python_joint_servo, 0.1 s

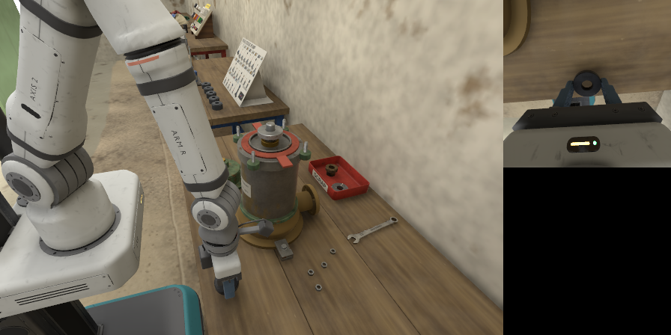R joints 30 28 139 0 13 -32, 356 -174 47, 0 0 -100, 3 -100 0, 52. Torso joints 434. Base. Camera 328 -515 582, 21 79 -58, 96 -26 -2
arm.servo_j([0.531, 0.484, 2.421, -0.005, 0.235, -0.554])
arm.gripper.move(0.052)
torso.move(0.434)
base.move(0.000, 0.000, 0.000)

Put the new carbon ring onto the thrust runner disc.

arm.servo_j([0.519, 0.354, 2.399, -0.003, 0.390, -0.543])
arm.gripper.move(0.042)
